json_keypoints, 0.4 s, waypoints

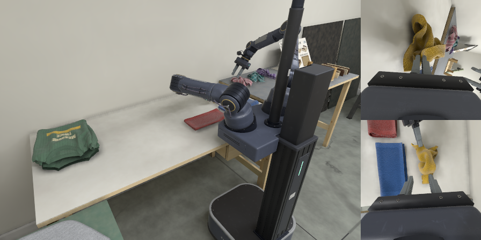R 550 -293 1018, 15 47 -87, 98 0 17, 40. L 577 -120 878, 28 -76 -58, 15 -57 81, 5. Base. Camera -626 918 1589, 74 -45 -50, -53 -85 -3
{"right": {"points": [531.7, -349.4, 1122.3, 520.3, -292.9, 1012.8, 579.7, -292.7, 1023.3]}, "left": {"points": [542.7, -28.6, 948.2, 578.7, -126.9, 888.2, 575.0, -112.9, 868.2]}, "base": [0.0, 0.0, 0.000]}

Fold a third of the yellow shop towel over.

{"right": {"points": [529.9, -370.2, 1128.8, 518.8, -305.3, 1024.0, 578.2, -306.6, 1034.3]}, "left": {"points": [548.7, -36.3, 972.2, 580.7, -133.4, 908.3, 579.3, -118.7, 889.7]}}
